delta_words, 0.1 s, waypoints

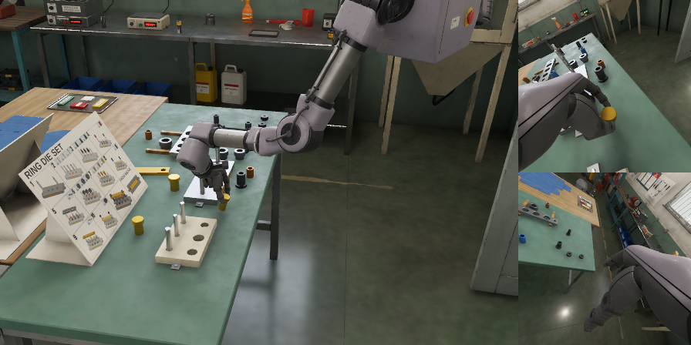R 345 493 1912, 0 100 0, -77 0 63, 96, tips 15 -12 123, 26 105 124, 5 106 125, -16 106 122, -40 102 103. L -96 811 1320, 24 97 -4, -15 -1 -99, 14, tips 15 -26 124, 22 -66 125, 5 -45 65, -12 -42 57, -28 -39 52. Base. Camera 869, 1 48 88, 100 -2 0

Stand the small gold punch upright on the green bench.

R left 1 up 1 L left 1 down 3 tipnear 2 tipright 13 close 14t501494498i500506498m500500500r500500500l500500500 B500500500
